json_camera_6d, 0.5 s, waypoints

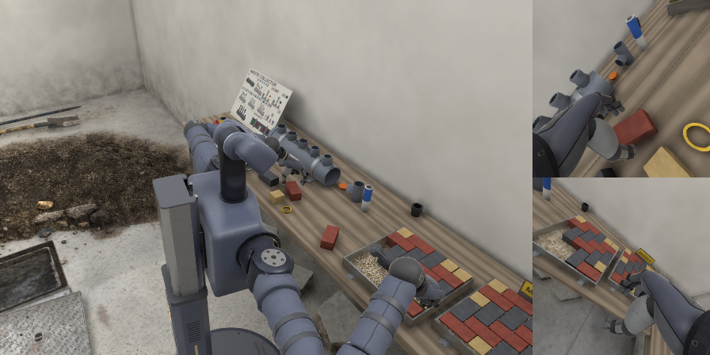R 380 331 1060, -2 82 57, 83 -30 46, 55, tips 15 12 125, 24 82 125, 6 81 126, -10 40 66, -22 39 60. L 121 24 1795, -2 83 56, -97 12 -21, 66, tips 15 -6 124, 24 -87 125, 6 -87 126, -10 -40 66, -22 -39 60. Base. Camera 1875, 2 -83 -56
{"right": {"position": [0.380, 0.331, 1.060], "rotation": [-0.551, -0.484, 0.680, 0.834, -0.300, 0.463], "gripper": 0.055, "thumb": [0.015, 0.012, 0.125], "index": [0.024, 0.082, 0.125], "middle": [0.006, 0.081, 0.126], "ring": [-0.010, 0.040, 0.066], "little": [-0.022, 0.039, 0.060]}, "left": {"position": [0.121, 0.024, 1.795], "rotation": [0.245, 0.551, -0.798, -0.969, 0.121, -0.215], "gripper": 0.066, "thumb": [0.015, -0.006, 0.124], "index": [0.024, -0.087, 0.125], "middle": [0.006, -0.087, 0.126], "ring": [-0.010, -0.040, 0.066], "little": [-0.022, -0.039, 0.060]}, "base": [0.000, 0.000, 0.000]}

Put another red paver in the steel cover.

{"right": {"position": [0.380, 0.331, 1.060], "rotation": [-0.551, -0.484, 0.680, 0.834, -0.300, 0.463], "gripper": 0.055, "thumb": [0.015, 0.012, 0.125], "index": [0.024, 0.082, 0.125], "middle": [0.006, 0.082, 0.126], "ring": [-0.010, 0.040, 0.066], "little": [-0.021, 0.039, 0.060]}, "left": {"position": [0.121, 0.047, 1.811], "rotation": [0.237, 0.552, -0.800, -0.971, 0.115, -0.208], "gripper": 0.042, "thumb": [0.015, -0.020, 0.125], "index": [0.024, -0.075, 0.125], "middle": [0.006, -0.075, 0.126], "ring": [-0.010, -0.040, 0.066], "little": [-0.021, -0.039, 0.060]}, "base": [0.000, 0.000, 0.000]}
